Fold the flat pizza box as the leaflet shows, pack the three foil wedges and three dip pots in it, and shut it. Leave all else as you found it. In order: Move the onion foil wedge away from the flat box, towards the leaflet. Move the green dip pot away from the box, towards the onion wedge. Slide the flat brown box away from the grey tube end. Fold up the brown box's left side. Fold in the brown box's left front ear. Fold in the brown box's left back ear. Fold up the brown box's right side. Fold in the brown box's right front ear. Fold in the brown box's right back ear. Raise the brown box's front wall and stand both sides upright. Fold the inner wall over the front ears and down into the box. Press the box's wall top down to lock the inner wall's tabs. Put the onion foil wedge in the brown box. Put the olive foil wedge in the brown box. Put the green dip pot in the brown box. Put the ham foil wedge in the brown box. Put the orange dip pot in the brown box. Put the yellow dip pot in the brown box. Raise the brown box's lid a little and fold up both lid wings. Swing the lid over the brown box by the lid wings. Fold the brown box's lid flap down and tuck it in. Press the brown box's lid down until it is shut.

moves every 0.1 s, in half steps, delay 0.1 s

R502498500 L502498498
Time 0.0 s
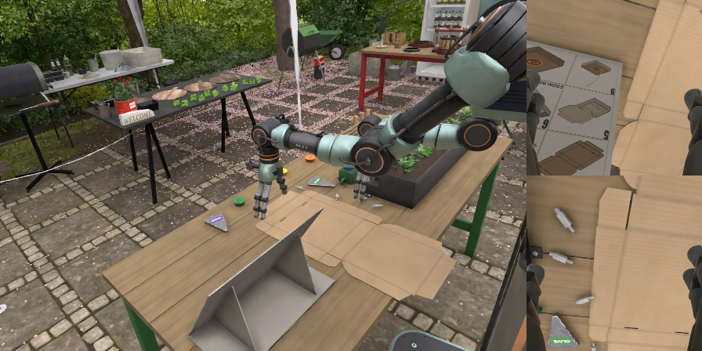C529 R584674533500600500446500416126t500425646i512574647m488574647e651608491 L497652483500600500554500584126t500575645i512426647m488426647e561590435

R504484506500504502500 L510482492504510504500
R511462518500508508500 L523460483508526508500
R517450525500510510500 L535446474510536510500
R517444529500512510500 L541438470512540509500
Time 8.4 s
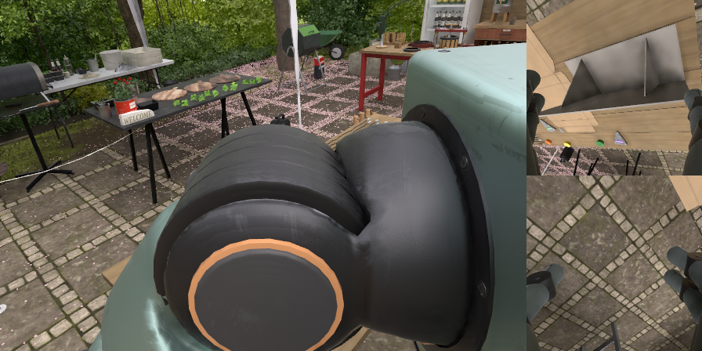C529 R649619384501598518486483597094t500444646i512555647m488555647e656598304 L489622379516594530409526468126t500575645i512426647m488426647e451593292

B467550456
B468548457
B469546459
B470544461
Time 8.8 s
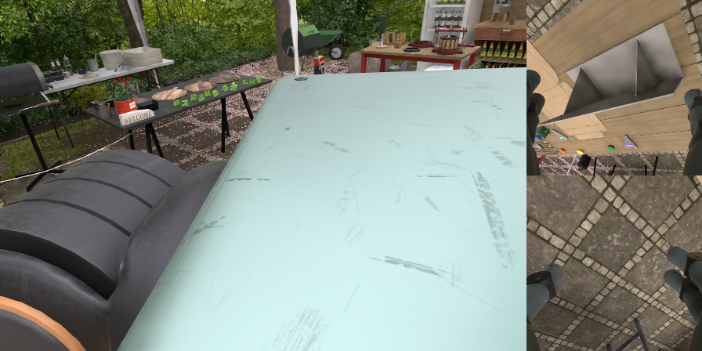C529 R639619354504598517501483598094t500444646i512555647m488555647e636598277 L480622374520594527405526482126t500575645i512426647m488426647e432593293

B473541464
B474539465
B476535469
B478532471
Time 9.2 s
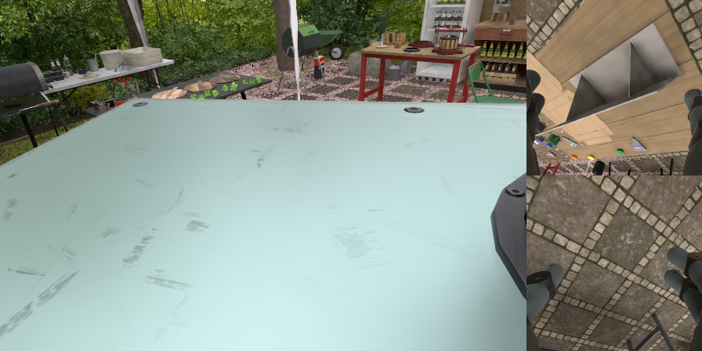C529 R630619334506598517512483598094t500444646i512555647m488555647e618598257 L474622371523594525404526493126t500575645i512426647m488426647e417593297

B481528474
B483525477
B485522481
B487519484
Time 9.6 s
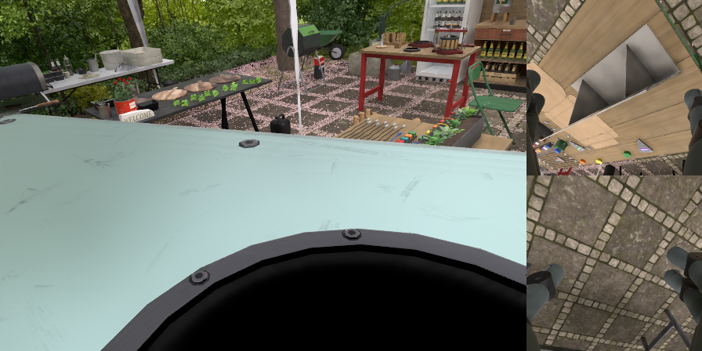C529 R622619321507598516520483597094t500444646i512555647m488555647e603598244 L469622370525594523403526500126t500575645i512426647m488426647e406593300

B489515486
B492511489
B495508493
B497505496
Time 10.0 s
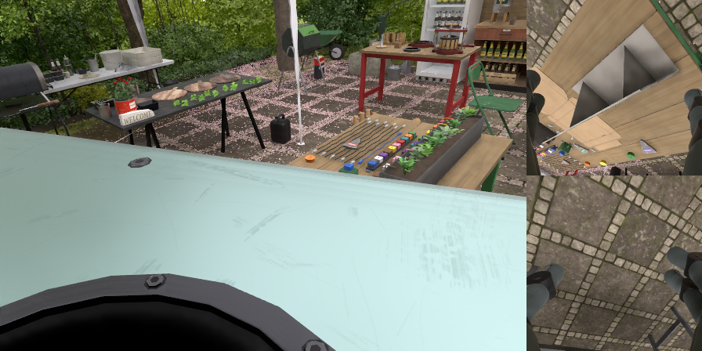C529 R618619315508598516523483596094t500444646i512555647m488555647e595598237 L467622369526594522403526504126t500575645i512426647m488426647e400593302

hold
B500502500
B500506499
B501510498
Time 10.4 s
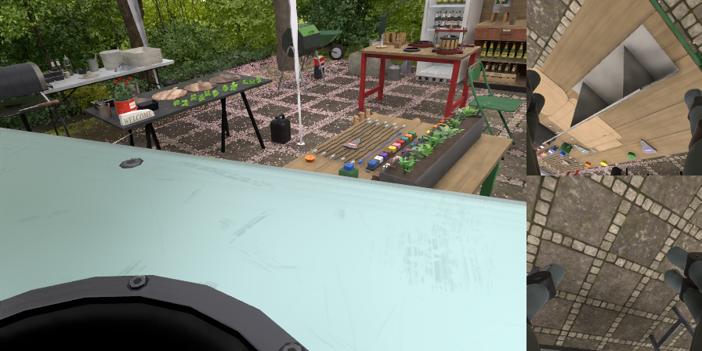C529 R617620314507598516524483596094t500444646i512555647m488555647e593598237 L467622369526594522403526504126t500575645i512426647m488426647e399593303

B501514498
B501517497
B501521496
B501524496
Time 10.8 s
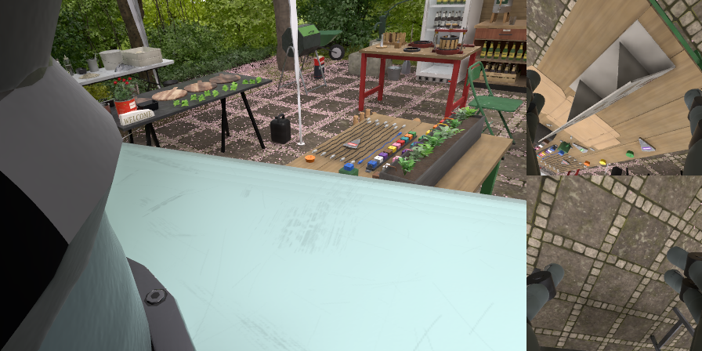C529 R612620316508598516525483595094t500444646i512555647m488555647e588598238 L462622372526594522403526505126t500575645i512426647m488426647e394593306

B501527495
B502530495
B502533494
B502536494
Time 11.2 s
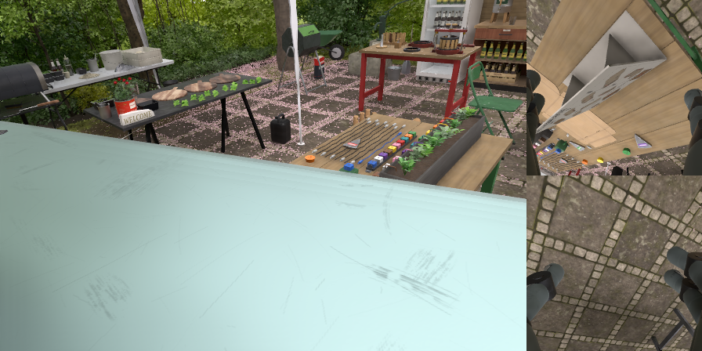C529 R604620319508598516526483595094t500444646i512555647m488555647e578598243 L455622378526594521404526507126t500575645i512426647m488426647e385593313

B502540493
B503543492
B503546492
B503548492
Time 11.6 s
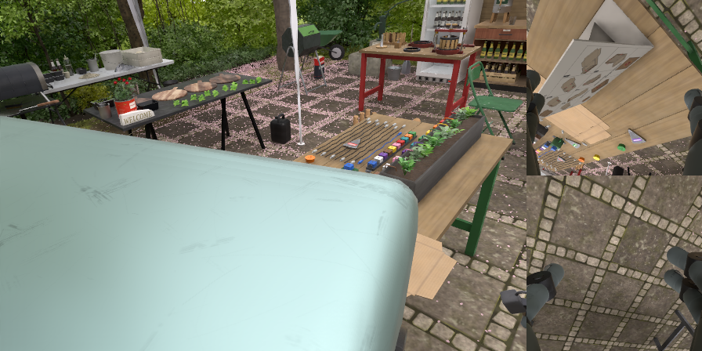C529 R588620326508598516528483594094t500444646i512555647m488555647e563598249 L441622388527594521404526509126t500575645i512426647m488426647e371593323

B503551491
B503552491
B504557490
B504559489
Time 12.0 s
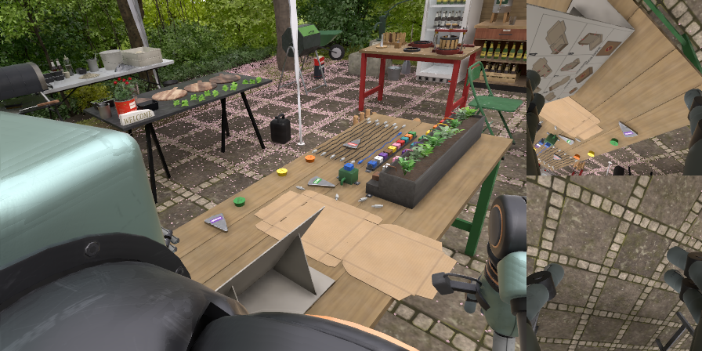C529 R571620334509598515531483594094t500444646i512555647m488555647e544598257 L425622400527594520404526512126t500575645i512426647m488426647e354593337

B504560489
B504563489
B504565489
B504567488
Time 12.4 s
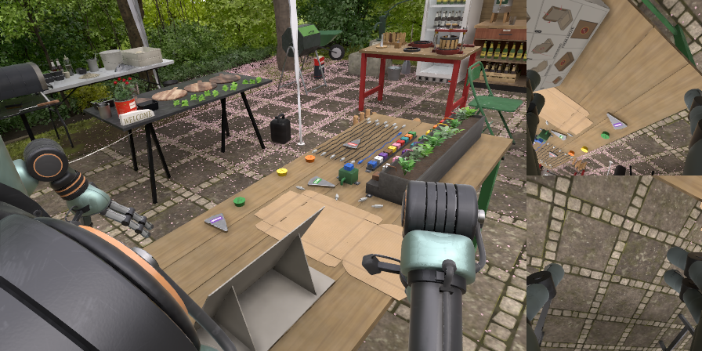C529 R553620343509598515533483593094t500444646i512555647m488555647e521598268 L409622413528594519404526514126t500575645i512426647m488426647e334593354

B504567488
B505569488
B505571487
B505571487
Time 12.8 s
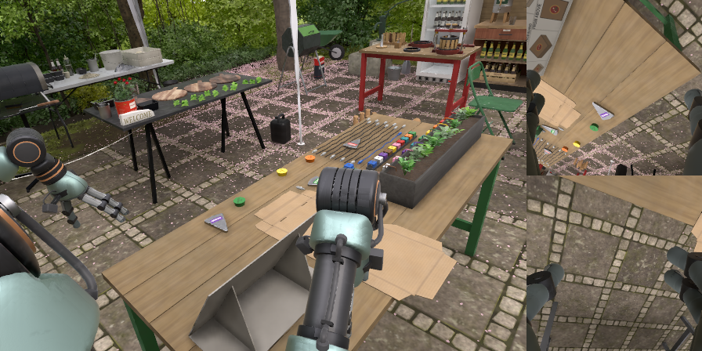C529 R530620355510598515537483591094t500444646i512555647m488555647e495598282 L389622430529594518405526518126t500575645i512426647m488426647e312593374

B505573487
B505574487
B505574487
B505575487
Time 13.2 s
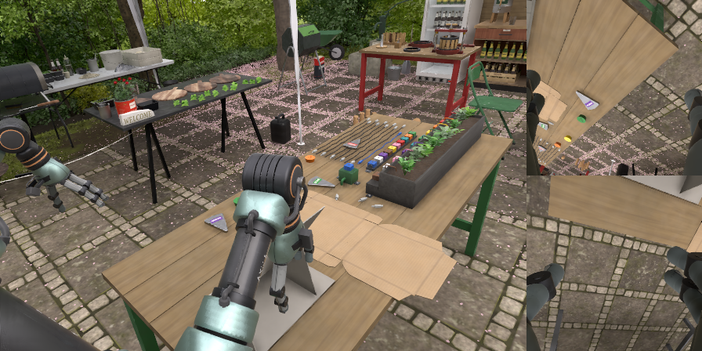C529 R504620371510598514541483590094t500444646i512555647m488555647e469598297 L366622452530594517406526522126t500575645i512426647m488426647e290593397

B505576487
B505576487
B505574487
B505576486
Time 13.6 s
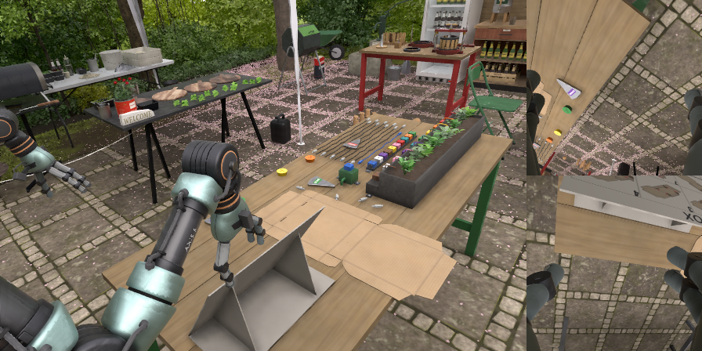C529 R480619386511598514544483588094t500444646i512555647m488555647e442598314 L345622473530594515407526526126t500575645i512426647m488426647e267593421

B505575486
B505573487
B505574487
B505574487
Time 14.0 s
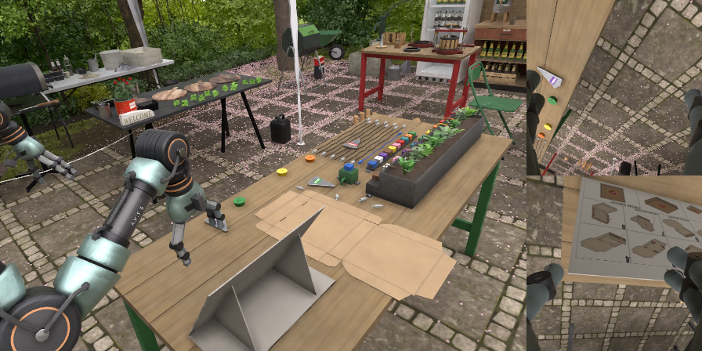C529 R457619402511598513548483586094t500444646i512555647m488555647e416598332 L326622495531594514408526530126t500575645i512426647m488426647e246593446

B504572488
B504572488
B505569488
B505567488
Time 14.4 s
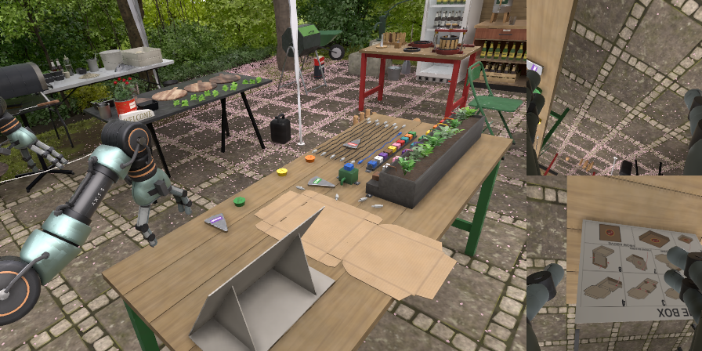C529 R435619419512598513551483584094t500444646i512555647m488555647e391598350 L308622517531594513409526533126t500575645i512426647m488426647e225593471

B504568488
B504565488
B504564488
B504561489
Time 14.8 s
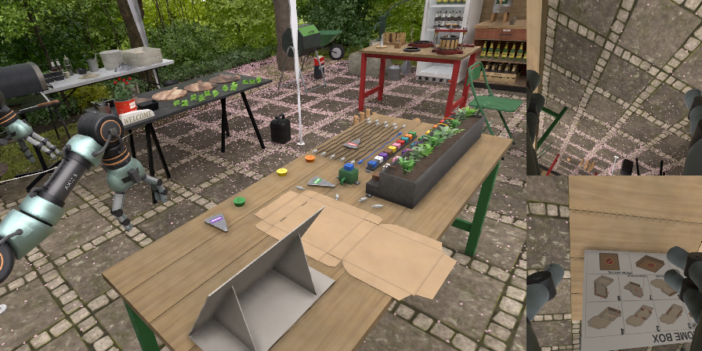C529 R416620435512598512554483582094t500444646i512555647m488555647e370598368 L293622537532594512411526537126t500575645i512426647m488426647e208593495

B504560490
B504557490
B504555490
B503551491
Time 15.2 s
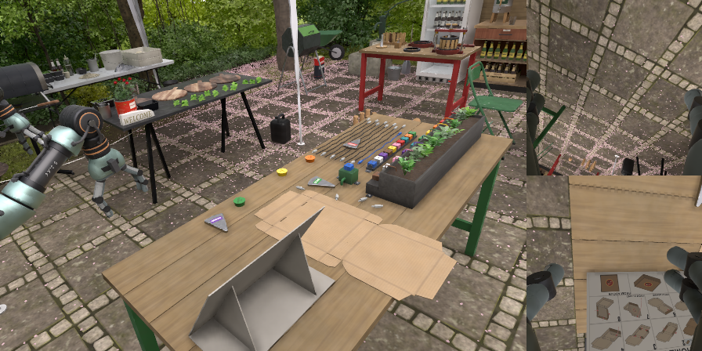C529 R399619450513598512557483580094t500444646i512555647m488555647e351598385 L279622556532594511412526539126t500575645i512426647m488426647e193593517

B503550491
B503548491
B503544492
B502541493
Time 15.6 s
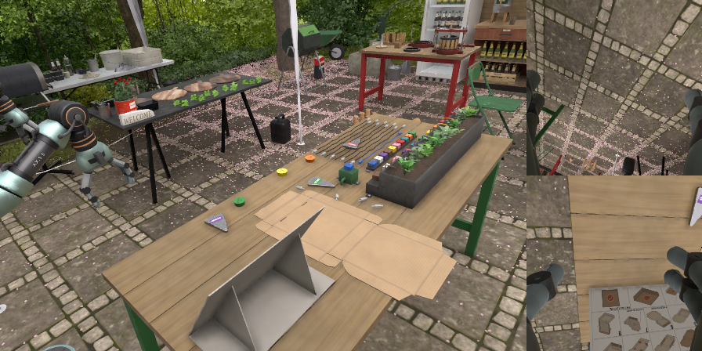C529 R386619462513598512559483579094t500444646i512555647m488555647e335598399 L269622572533594510413526542126t500575645i512426647m488426647e181593535

B502538494
B502536494
B502533494
B502529495
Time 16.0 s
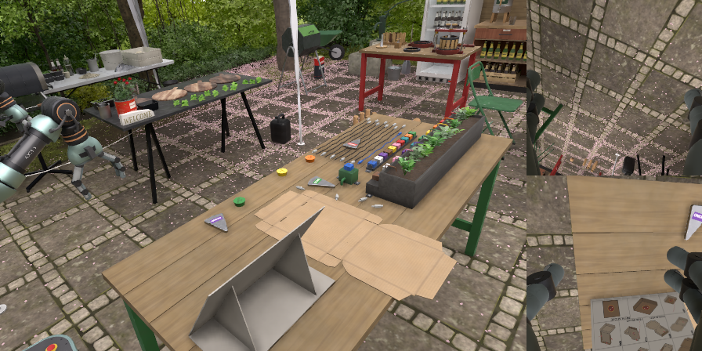C529 R375619472513598511561483578094t500444646i512555647m488555647e323598410 L261622584533594509414526544126t500575645i512426647m488426647e173593550

B501525495
B501522496
B501519497
B501516497
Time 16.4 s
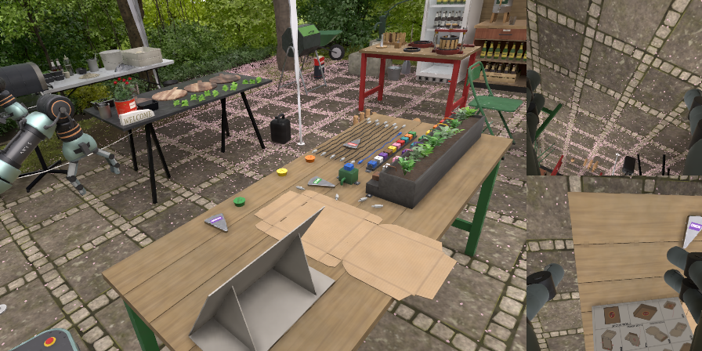C529 R369619479514598511562483577094t500444646i512555647m488555647e315598418 L256622593533594509414526545126t500575645i512426647m488426647e167593560

B501513497
B501509498
B500505500
B500502500
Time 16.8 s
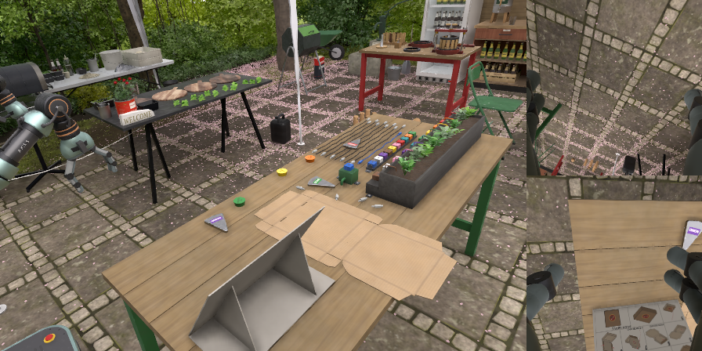C529 R366619482514598511562483576094t500444646i512555647m488555647e312598422 L254622597533594508415526545126t500575645i512426647m488426647e164593565

B504501498
B512504496
B520507493
B527509490
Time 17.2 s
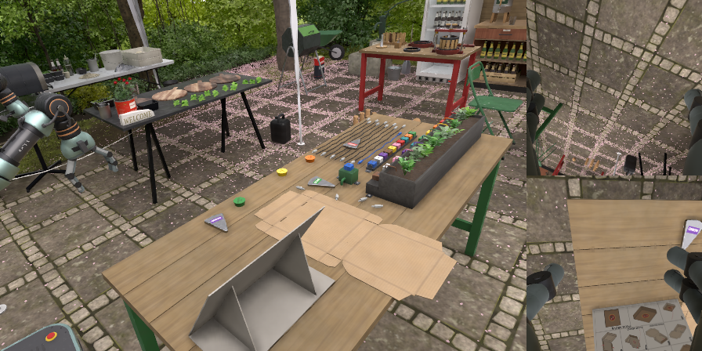C529 R367619482514598512563482576094t500444646i512555647m488555647e312598424 L256621598533594509415526546126t500575645i512426647m488426647e166593567

B534511488
L502502506500500500500 B541513486
B546515483
B551517481
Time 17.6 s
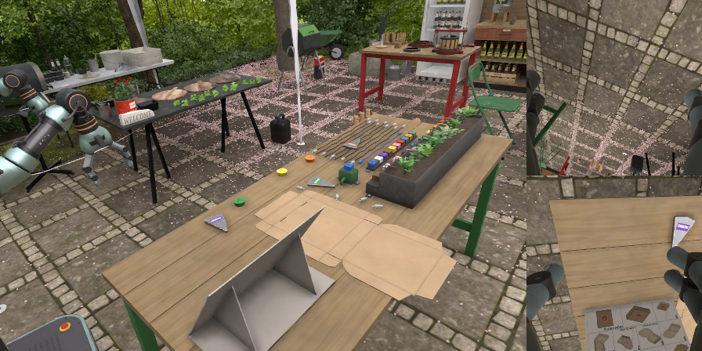C529 R377619492514598511566483573094t500444646i512555647m488555647e319598434 L270622612533594507417526549126t500575645i512426647m488426647e177593582

B556518479
B560519478
B562520477
B565521477
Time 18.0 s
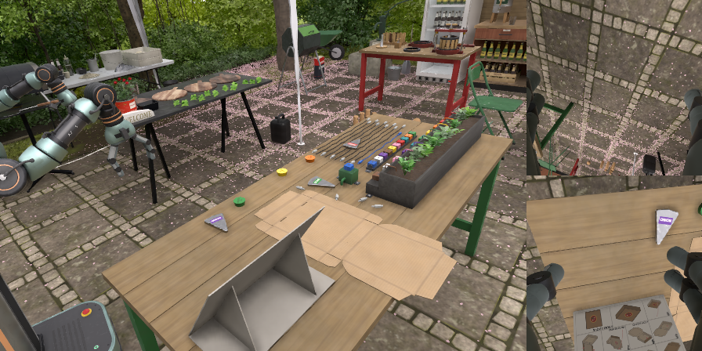C529 R392619504515598510570483569094t500444646i512555647m488555647e330598449 L293622630534594505420526555126t500575645i512426647m488426647e198593605

B565521477
B566521476
B565520476
B563520477
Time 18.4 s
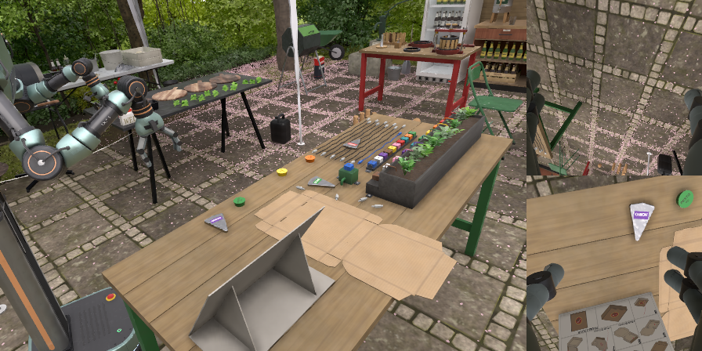C529 R411619517515598508575483564094t500444646i512555647m488555647e344598466 L321622650534594503424526560126t500575645i512426647m488426647e224593632

B560519478
B556518479
B553517481
B547515483
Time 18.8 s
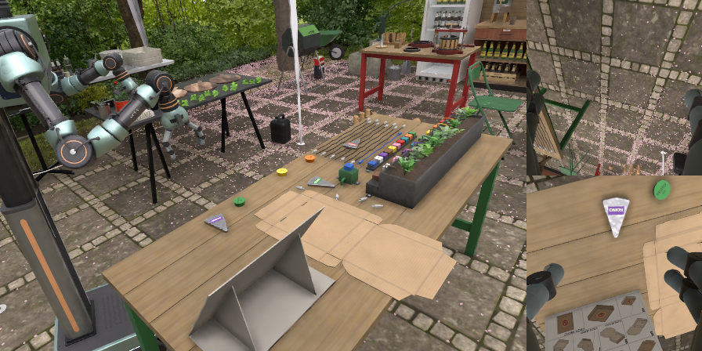C529 R427620526516598507579483559094t500444646i512555647m488555647e359598481 L345622664534594501428526565126t500575645i512426647m488426647e250593655

B540513485
B535511487
B527509490
B521507492
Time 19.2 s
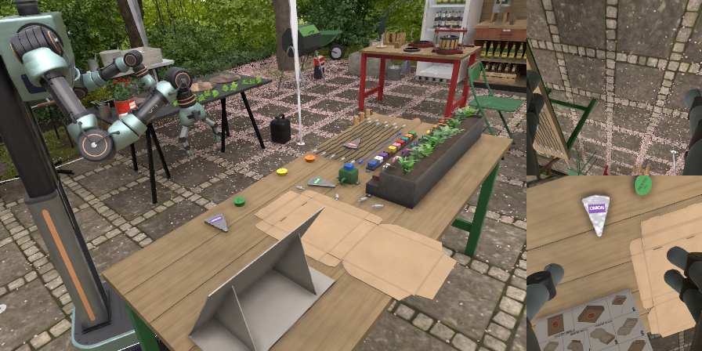C529 R441620533516598507582483555094t500444646i512555647m488555647e370598490 L366622675534594499431526568126t500575645i512426647m488426647e269592670

B513505495
hold
hold
hold
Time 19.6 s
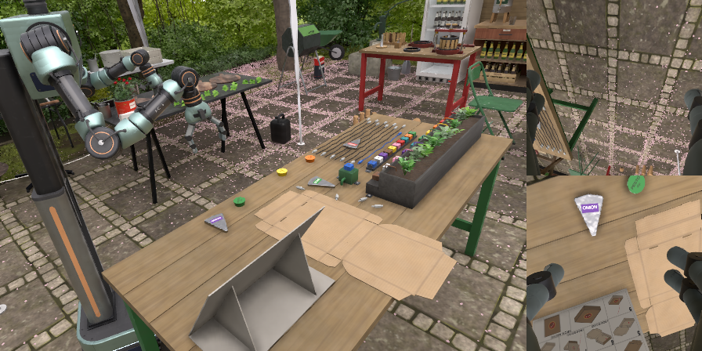C529 R444620535516598506582483554094t500444646i512555647m488555647e373598493 L372622677534594498432526569126t500575645i512426647m488426647e275592675

hold
hold
hold
hold
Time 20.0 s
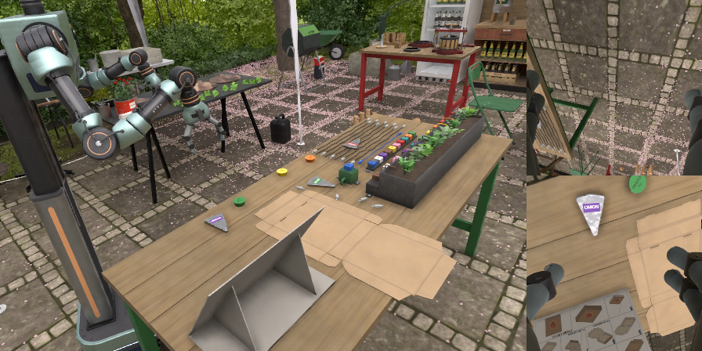C529 R443619534516598507582483554094t500444646i512555647m488555647e373598494 L371622677534594499432526569126t500575645i512426647m488426647e276593674

hold
hold
hold
hold
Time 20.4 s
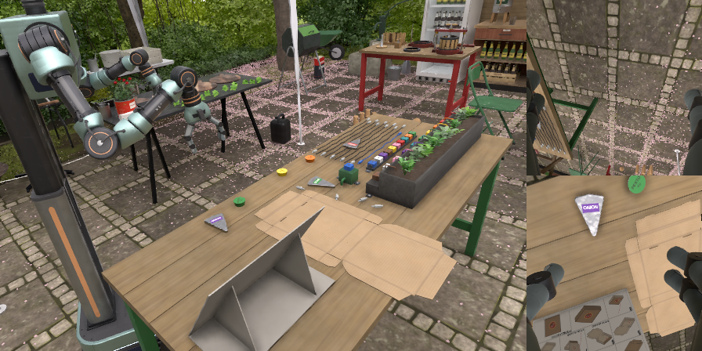C529 R444619534516598507582483554094t500444646i512555647m488555647e373598494 L371622677534594499432526569126t500575645i512426647m488426647e276593674

R500504500 L500504500
R500514500e502516504 L500514500e504518498
R498524500e502528502 L498524500e502528502
R498532498e502536500 L498532498e502536502
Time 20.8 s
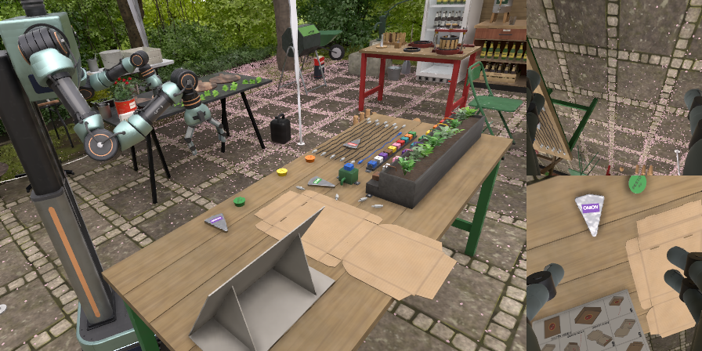C529 R444621534516598507582483554094t500444646i512555647m488555647e373599494 L371624677534594499432526569126t500575645i512426647m488426647e276594674

R498542498e498540502 L498542498e502544496
R498552498e494544502 L498552498e500548490
R498544498e498542502 L498544498e502544494
R498540498e500542502 L498538498e502542500
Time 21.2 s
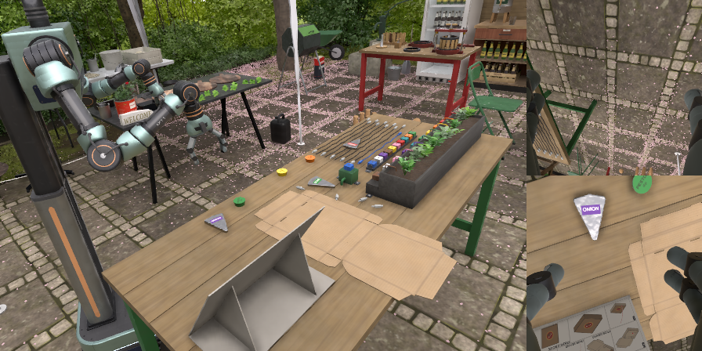C529 R444632534516598507582483554094t500444646i512555647m488555647e373608494 L371635677534594498432526569126t500575645i512426647m488426647e276603673

R498538500e502542502 L498538500e502542502
R498540500e500542502 L498540500e502542500
R498536498e502540502 L498538500e502540500
R498538498e502540502 L498538498e502540500
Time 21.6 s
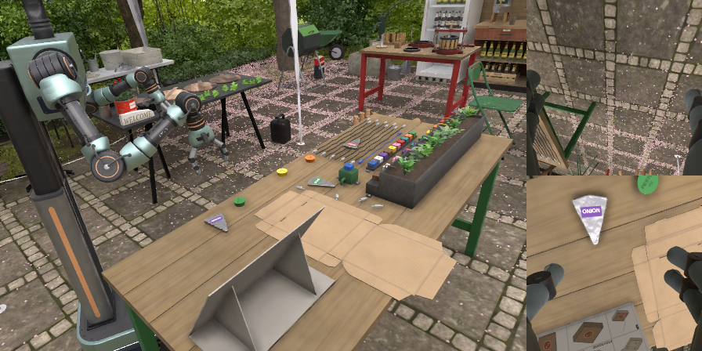C529 R444641534516598507582483554094t500444646i512555647m488555647e373617494 L371643677534594499432526569126t500575645i512426647m488426647e276612673

R498538498e500540502 L498538498e502542500
R498538498e502540502 L498536498e502542500
R498536498e502540502 L498536500e502540500
R498538500e500540502 L498538500e502542500
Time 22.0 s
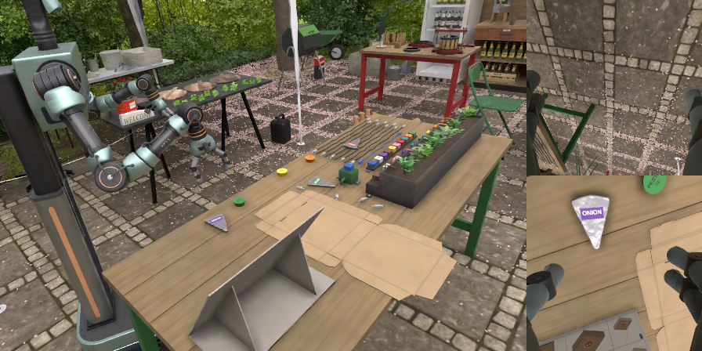C529 R444649534516598507582483554094t500444646i512555647m488555647e373626494 L371651677534594499432526569126t500575645i512426647m488426647e276621673

R498536500e500540502 L498538500e502540500
R498540498e500540502 L498540498e502542498
R498540498e500540502 L498538498e502542498
R498536498e502540502 L498536498e502540500
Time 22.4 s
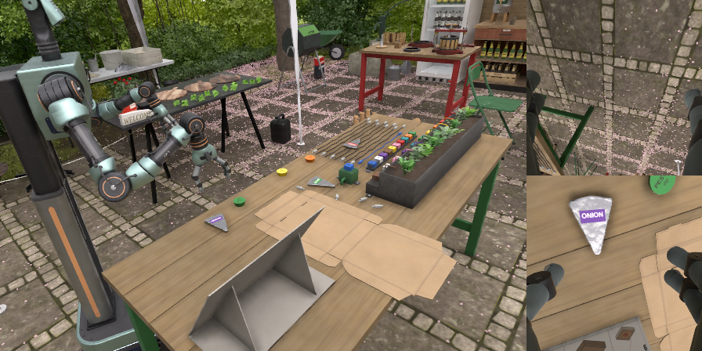C529 R444659534516598507582483554094t500444646i512555647m488555647e373635494 L371661677534594499432526569126t500575645i512426647m488426647e276630673

R498536500e502540502 L498538500e502540500
R498536500e502540502 L498536500e502540502
R498530500e506538502 L498528500e502538506
R498516498e508528500 L498516500e504526508
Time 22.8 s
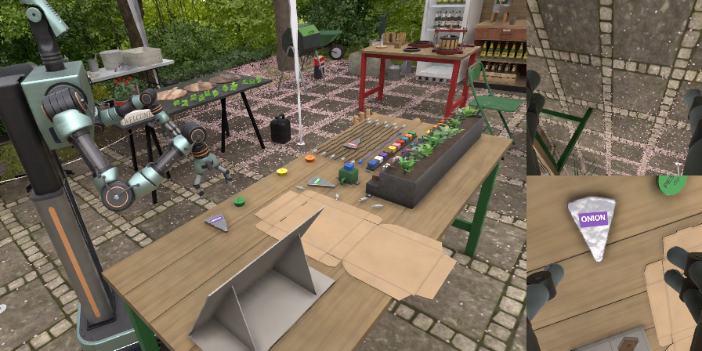C529 R443667534516598507582483554094t500444646i512555647m488555647e373644494 L371669677534594499432526569126t500575645i512426647m488426647e276639673

L498506498
hold
hold
hold
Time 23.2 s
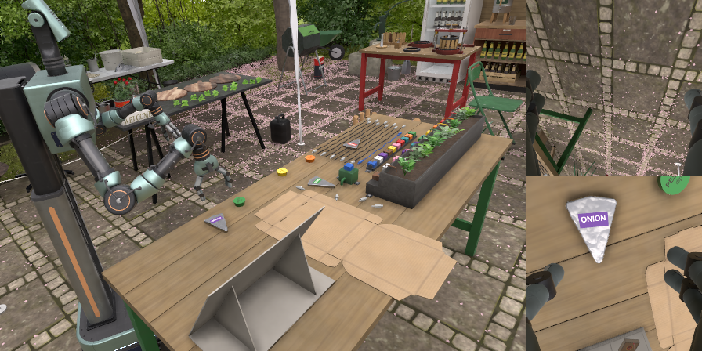C529 R444668534516598507582483554094t500444646i512555647m488555647e374647494 L371671677534594499432526569126t500575645i512426647m488426647e276642674

hold
R482534511503500512500
R467566519503500524500
R461580524493500522500
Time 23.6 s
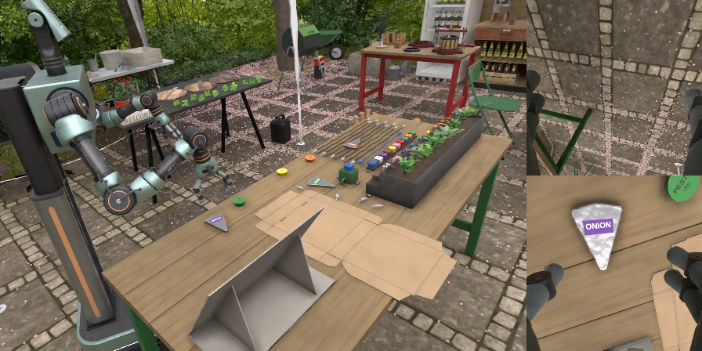C529 R441674536510599508583487554094t500444646i512555647m488555647e373648495 L371671677534594499432526569126t500575645i512426647m488426647e276642674

R463576522483498517500
R475546513486498509500
R492512504
R498500498 L498498498
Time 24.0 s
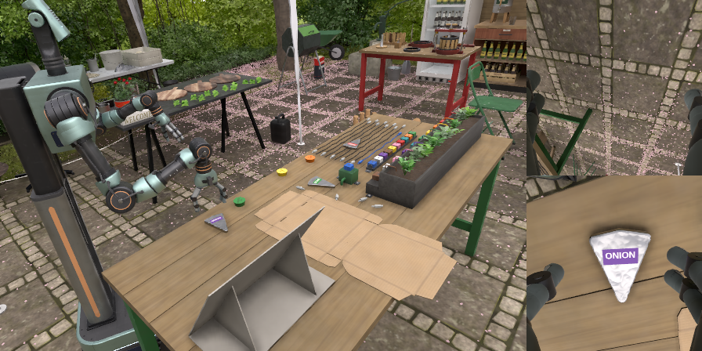C529 R435686540500600500584500555094t500444646i512555647m488555647e367653507 L371671677534594498432526569126t500575645i512426647m488426647e276642674

hold
hold
hold
R512514489t500507500i500495500m500495500
